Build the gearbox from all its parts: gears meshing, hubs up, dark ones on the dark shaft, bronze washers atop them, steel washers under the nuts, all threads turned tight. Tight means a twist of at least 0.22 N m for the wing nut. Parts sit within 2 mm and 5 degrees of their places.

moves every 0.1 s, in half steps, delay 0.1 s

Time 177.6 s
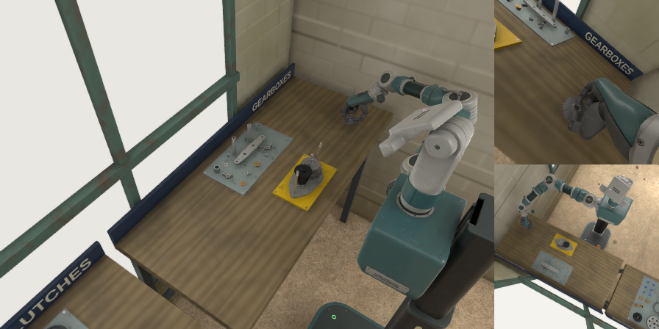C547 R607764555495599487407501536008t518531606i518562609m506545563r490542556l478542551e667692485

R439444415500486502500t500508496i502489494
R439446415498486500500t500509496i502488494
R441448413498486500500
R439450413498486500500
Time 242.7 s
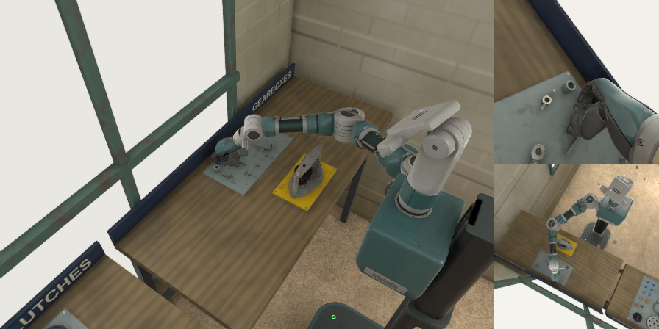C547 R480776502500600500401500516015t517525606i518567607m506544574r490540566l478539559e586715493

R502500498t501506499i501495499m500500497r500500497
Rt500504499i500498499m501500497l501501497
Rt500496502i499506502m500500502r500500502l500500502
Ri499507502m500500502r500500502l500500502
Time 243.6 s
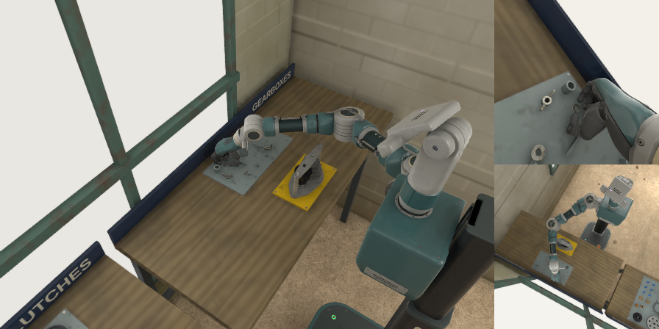C547 R480776502500600500401500516015t517525606i517568607m506543574r490541566l479539559e586715493

R500462498t500501500
R501460496i500499500
R500468496
hold
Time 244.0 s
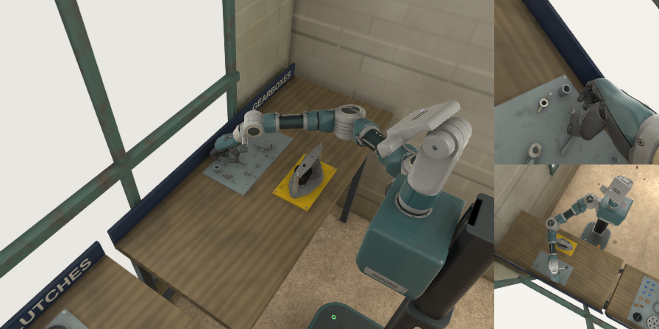C547 R480770502500600500401500516016t517526606i517569608m506543574r490541566l479539559e587712494

hold
R501498496
hold
hold
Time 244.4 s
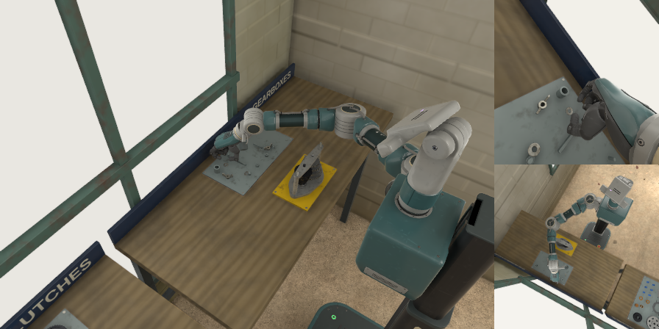C547 R480768502500600500401500516015t517526606i517568608m506543574r490541566l479539559e587712494

R500496498
R500494498
R502496498
R502502498
hold
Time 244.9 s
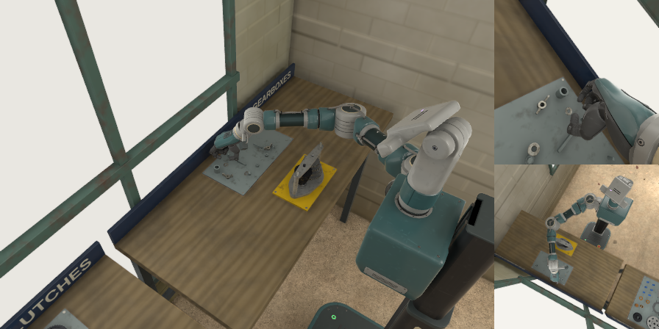C547 R480768502500600500401500516015t517526606i517568608m506543574r490541566l479539559e587711494

hold
hold
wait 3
R502508498
R501518496
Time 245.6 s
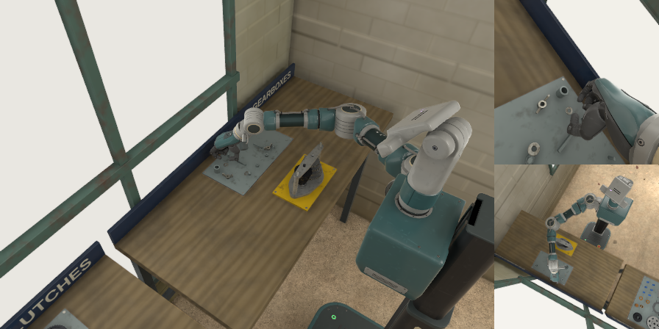C547 R480768502500600500401500516015t517526606i517568608m506543574r490541566l479539559e587712494

R501530496
R500532498
R500526500
R502518498
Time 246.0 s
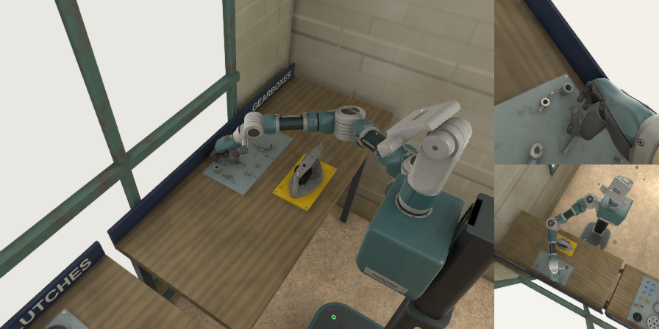C547 R480773502500600500401500516015t517526606i517568608m506543574r490541566l479539559e586714493

R501508496
hold
hold
Rt500502500i500498500
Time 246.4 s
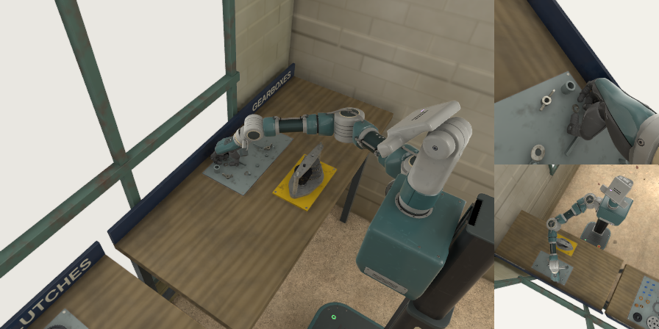C547 R480776502500600500401500516015t517526606i517568607m506543574r490541566l479539559e586715493

Rt501504500i501495500
hold
Rt500503500i500496501
Rt500502500i500496501
Rt500502500i500496501
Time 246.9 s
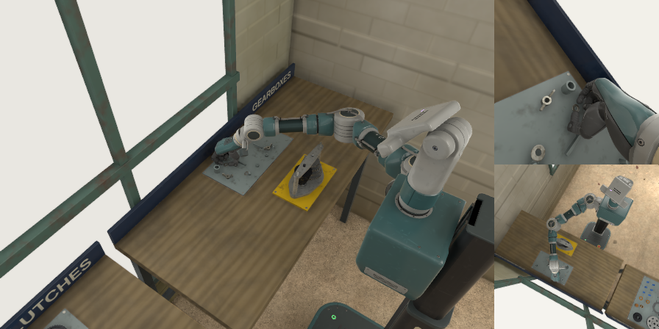C547 R480776502500600500401500516008t517530606i518563607m506543574r490541566l479539559e586715493

Rt500502500i500495500
Rt500503500i500495500
Rt500500499i500499499
Rt501503498i501497498m500500498r500500497l500500498
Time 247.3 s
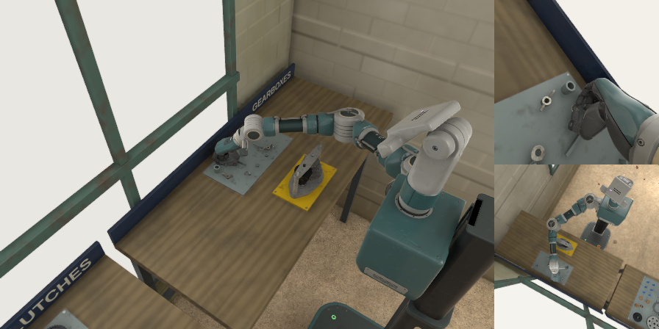C547 R480775502500600500401500516005t517531607i518560608m506543574r490541566l479539559e586715493

Rm500500497
Rt501504498m500500497r500500497l501500497
Rt500503498i500496499m500500497r500500497
Rm500500497l501501498
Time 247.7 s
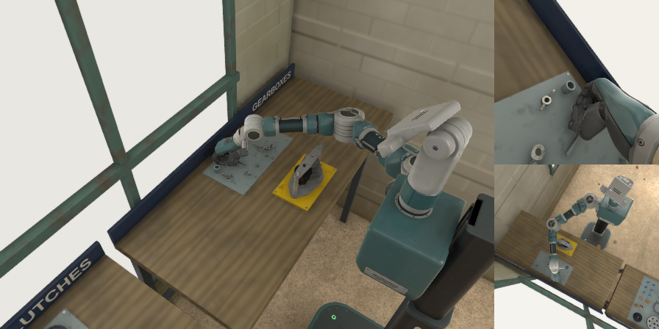C547 R480776502500600500401500516005t518532606i518561607m506543571r490541563l479539557e586715493

Rm500500497r500500497l500500498
hold
R502496498m500500497r500500497l500500498
R502488498
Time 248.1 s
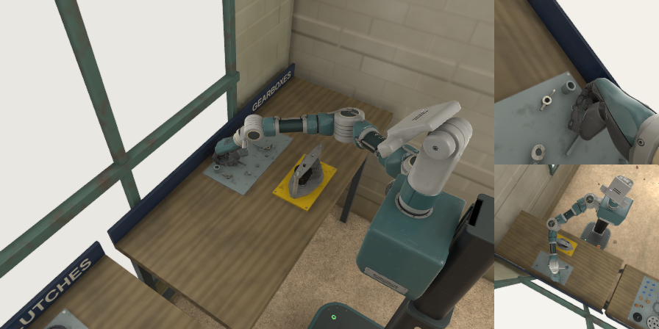C547 R480776502500600500401500516005t518532606i518560608m506543568r491540560l479540555e586715493

R504476498
R505462495i501495498m500501498r499501499l500501499
R522452485500498500500e524474515
R549442470
